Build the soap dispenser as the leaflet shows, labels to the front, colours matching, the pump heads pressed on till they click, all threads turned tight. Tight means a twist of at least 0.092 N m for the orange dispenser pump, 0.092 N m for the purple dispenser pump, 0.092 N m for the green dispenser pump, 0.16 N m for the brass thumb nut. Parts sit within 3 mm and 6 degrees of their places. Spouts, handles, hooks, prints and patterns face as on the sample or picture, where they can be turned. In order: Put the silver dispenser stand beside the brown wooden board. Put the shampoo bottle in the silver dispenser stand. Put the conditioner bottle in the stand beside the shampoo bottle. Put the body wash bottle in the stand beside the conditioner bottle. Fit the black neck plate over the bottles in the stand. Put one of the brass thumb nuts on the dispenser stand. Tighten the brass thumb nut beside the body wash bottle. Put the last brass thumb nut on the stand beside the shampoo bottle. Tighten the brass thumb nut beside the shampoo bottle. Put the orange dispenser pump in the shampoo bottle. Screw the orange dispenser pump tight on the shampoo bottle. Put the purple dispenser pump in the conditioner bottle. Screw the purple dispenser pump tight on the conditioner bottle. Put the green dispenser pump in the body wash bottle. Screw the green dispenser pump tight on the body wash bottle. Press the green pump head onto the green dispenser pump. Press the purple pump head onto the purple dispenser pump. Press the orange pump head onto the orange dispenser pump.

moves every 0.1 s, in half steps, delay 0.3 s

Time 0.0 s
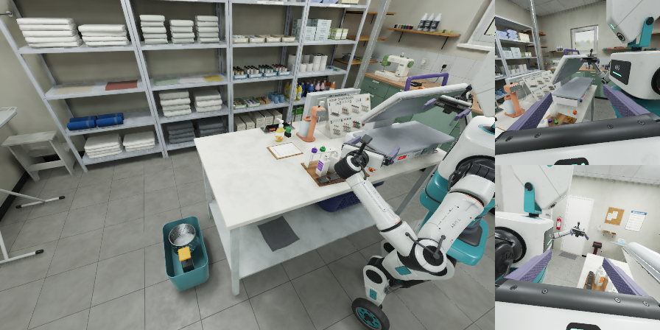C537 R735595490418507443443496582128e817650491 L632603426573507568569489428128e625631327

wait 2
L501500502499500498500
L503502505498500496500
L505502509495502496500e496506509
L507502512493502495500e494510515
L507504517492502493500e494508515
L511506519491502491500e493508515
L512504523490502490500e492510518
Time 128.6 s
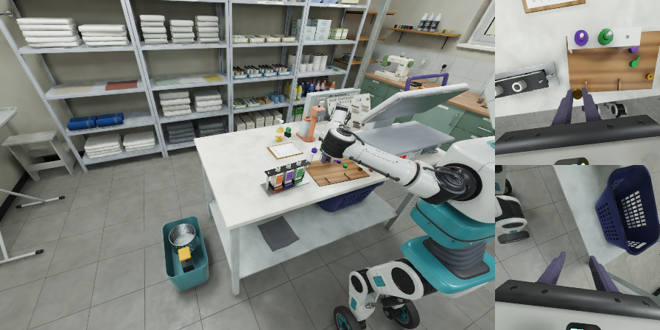C537 R777722454483593533517469594059e800658357 L600655466501600500592499540023e575587393

L468506504
L487506505
L496500502501500502500
L500500500
hold
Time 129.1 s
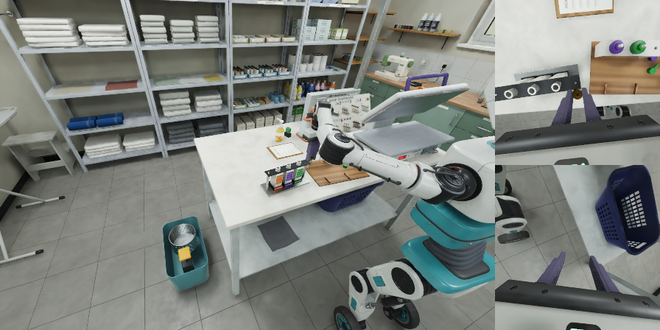C537 R777722454483593533517469594059e800658357 L584652465501600500590499544023e574588390

hold
hold
L499500507
L496502514
L495506516
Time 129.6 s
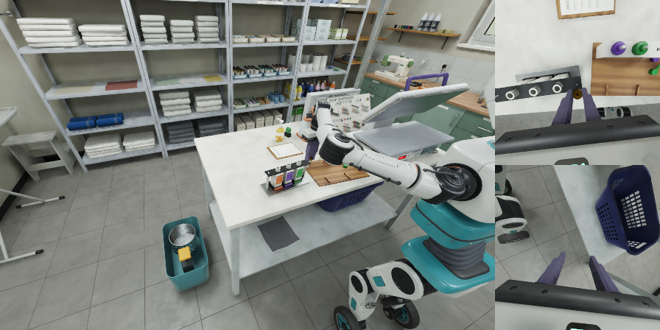C537 R777722454483593533517469594059e800658357 L584652465500600500590500544023e574588390

L494510515
L496510509
L497508504
L498508501
L500512500
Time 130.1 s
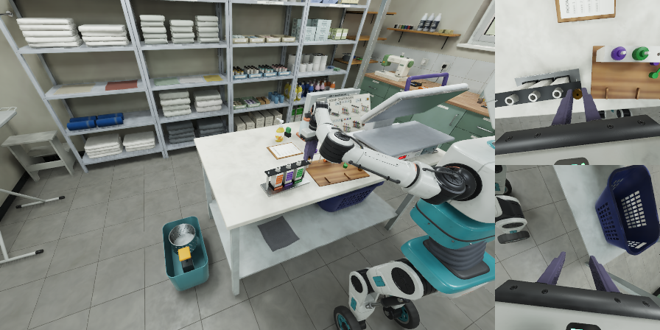C537 R777722454483593533517469594059e800658357 L583655468500600500590500544023e575588393

L500514500
L500512500
L500508500
hold
hold
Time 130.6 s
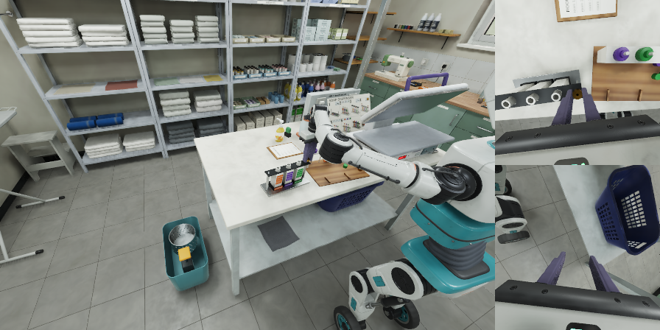C537 R777722454483593533517469594059e800658357 L582657468500600501590500544023e575589393

L500502500500546500508e501496502
L500502500500590500500
L500502500500604500500
L500502500500606500500
L500502500500606500500
L500502500500606500500e500500500
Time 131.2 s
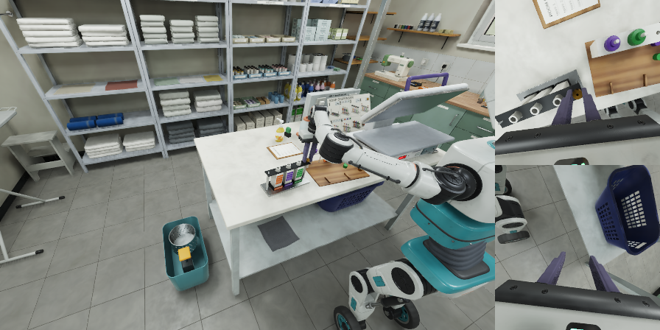C537 R777722454483593533517469594059e800658357 L582657468500600500600500501023e575589393

L500502500500606500500
L500502500500606500500
L500502500500606500500
L500502500500606500500e500500500
L500502500500606500500
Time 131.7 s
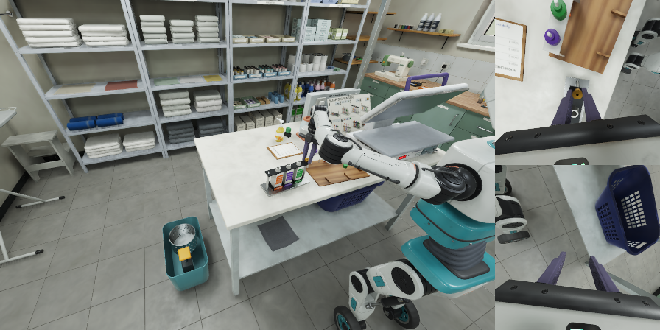C537 R777722454483593533517469594059e800658357 L582657468500600500545500410023e575590393

L500502500500606500500
L502502499500606500500
L502502499500606500500
L502502499500606500500e500500500
L502502499500598500500
